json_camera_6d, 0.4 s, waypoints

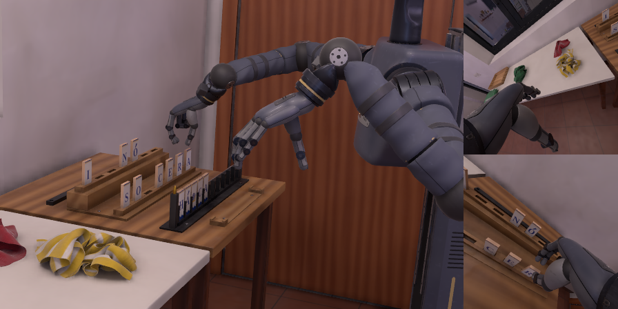R -143 -42 2197, -8 96 26, -94 -16 31, 22, tips 15 28 124, 23 65 126, 7 65 125, -10 40 66, -21 39 60. L 71 13 1392, -6 97 25, 100 5 4, 96, tips 15 12 123, 21 -106 124, 4 -106 125, -13 -107 122, -28 -104 102. Base. Camera 654, 6 -97 -25
{"right": {"position": [-0.143, -0.042, 2.197], "rotation": [-0.341, 0.214, -0.916, -0.936, -0.162, 0.311], "gripper": 0.022, "thumb": [0.015, 0.028, 0.124], "index": [0.023, 0.065, 0.126], "middle": [0.007, 0.065, 0.125], "ring": [-0.010, 0.040, 0.066], "little": [-0.021, 0.039, 0.060]}, "left": {"position": [0.071, 0.013, 1.392], "rotation": [-0.029, -0.256, 0.966, 0.998, 0.053, 0.044], "gripper": 0.096, "thumb": [0.015, 0.012, 0.123], "index": [0.021, -0.106, 0.124], "middle": [0.004, -0.106, 0.125], "ring": [-0.013, -0.107, 0.122], "little": [-0.028, -0.104, 0.102]}, "base": [0.000, 0.000, 0.000]}

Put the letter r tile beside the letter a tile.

{"right": {"position": [-0.150, -0.024, 2.219], "rotation": [-0.341, 0.218, -0.914, -0.936, -0.169, 0.309], "gripper": 0.022, "thumb": [0.015, 0.028, 0.124], "index": [0.023, 0.065, 0.126], "middle": [0.007, 0.065, 0.125], "ring": [-0.010, 0.040, 0.066], "little": [-0.021, 0.039, 0.060]}, "left": {"position": [0.071, 0.014, 1.391], "rotation": [-0.029, -0.256, 0.966, 0.998, 0.053, 0.044], "gripper": 0.096, "thumb": [0.015, 0.012, 0.123], "index": [0.021, -0.106, 0.124], "middle": [0.004, -0.106, 0.125], "ring": [-0.013, -0.107, 0.122], "little": [-0.028, -0.104, 0.102]}, "base": [0.000, 0.000, 0.000]}
